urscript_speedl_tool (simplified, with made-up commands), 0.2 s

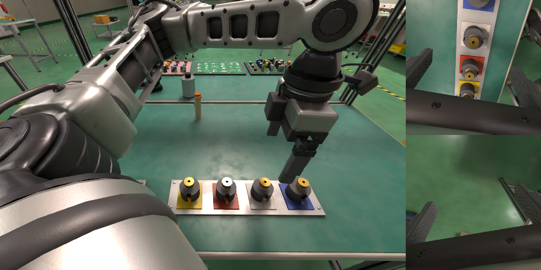R 435 123 -261, 0 100 1, -50 -1 87, 110. L 146 232 218, 0 100 0, -12 0 -99, 110. Base. Head 49 41. Camera 405, 0 66 75, 100 0 0

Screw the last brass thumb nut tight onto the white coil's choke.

halt
